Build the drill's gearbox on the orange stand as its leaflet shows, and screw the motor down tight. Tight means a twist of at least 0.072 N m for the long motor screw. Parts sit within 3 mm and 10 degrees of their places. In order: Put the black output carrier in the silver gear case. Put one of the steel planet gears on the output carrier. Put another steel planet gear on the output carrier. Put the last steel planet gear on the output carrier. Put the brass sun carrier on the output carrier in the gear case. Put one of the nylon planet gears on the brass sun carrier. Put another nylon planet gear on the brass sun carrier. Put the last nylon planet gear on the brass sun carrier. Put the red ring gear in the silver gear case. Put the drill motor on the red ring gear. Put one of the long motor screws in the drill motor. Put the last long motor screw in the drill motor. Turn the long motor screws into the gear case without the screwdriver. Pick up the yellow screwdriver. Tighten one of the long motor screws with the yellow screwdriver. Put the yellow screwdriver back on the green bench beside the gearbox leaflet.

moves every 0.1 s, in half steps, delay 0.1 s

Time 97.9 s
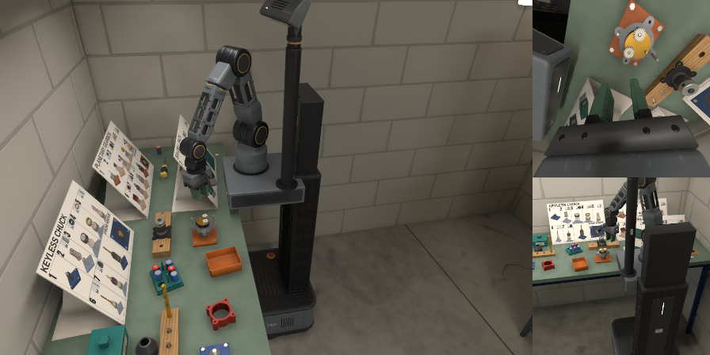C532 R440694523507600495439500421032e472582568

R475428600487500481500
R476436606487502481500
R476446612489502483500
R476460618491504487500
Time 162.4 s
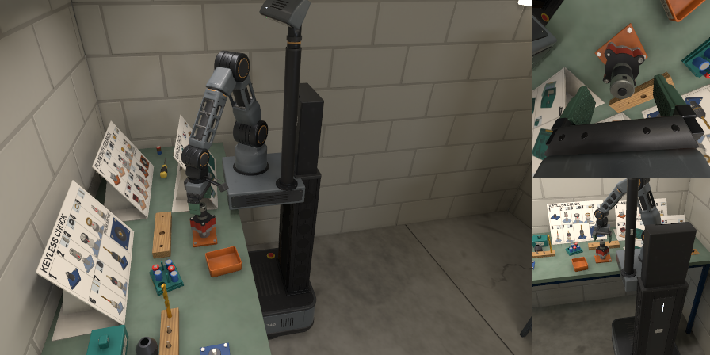C532 R443694508500600500479500402091e471584561

R445422568500520500460
R436422581502524500460
R434424583502526502465
R430428581502526502500
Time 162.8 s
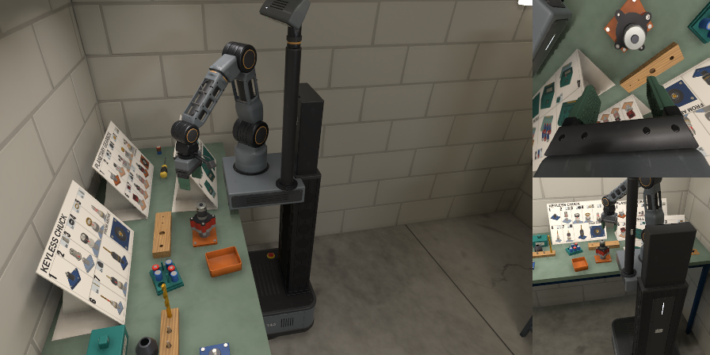C532 R431676523500600500464500407064e479580579

R426434584502526502500
R418444584502526500500
R414454584502524500500
R408470585502524500500
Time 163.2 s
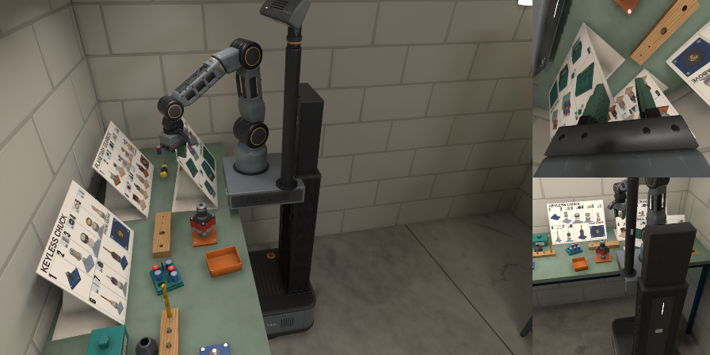C532 R417664538499600500449499414042e481579583

R406488589502526502500
R408512593502528502500
R417532594502528500500
R429552595502528500500
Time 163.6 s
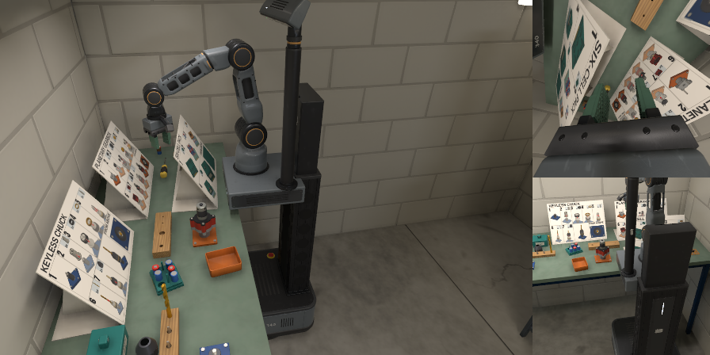C532 R398660556499600500434500425042e474580582

R441568599500528500500
R455578597500528500500
R465582599500528500500
R471586598502528502500
